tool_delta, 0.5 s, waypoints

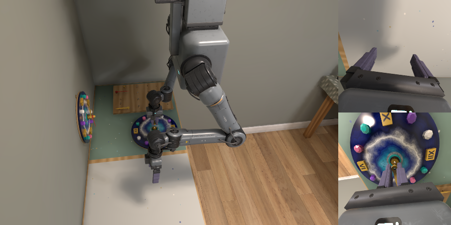R -61 1144 1041, 0 100 0, -99 0 -15, 17. L -48 1062 638, -6 98 -19, 22 -18 -96, 94. Base. Camera 1233, 2 71 70, 100 -3 0

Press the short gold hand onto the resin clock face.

R500501520501499499483
